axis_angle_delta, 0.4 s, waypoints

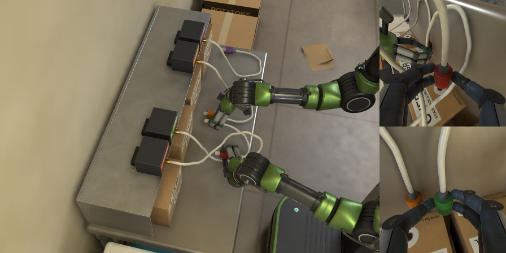R 566 -172 787, 39 19 -90, 0 98 21, 23, tips 0 -19 144, 12 21 146, -12 21 146. L 501 -19 819, 40 -76 -52, -1 56 -83, 23, tips 0 21 144, 12 -19 146, -12 -19 146. Base. Camera 474 676 2000, 12 -55 -83, -98 -22 0

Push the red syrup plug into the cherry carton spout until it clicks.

right position: 0.0 0.0 0.0; rotation: 0.79 0.45 0.41 0.1; gripper: 0.8; thumb: 0.0 2.7 -1.3; index: 0.0 -2.4 -1.0; middle: 0.0 -2.6 -1.1
left position: 7.4 -4.2 -2.3; rotation: -0.79 -0.22 -0.57 3.1; gripper: 0.8; thumb: 0.0 -2.7 -1.3; index: 0.0 2.3 -1.0; middle: 0.0 2.4 -1.0
base: 0.0 0.0 0.0
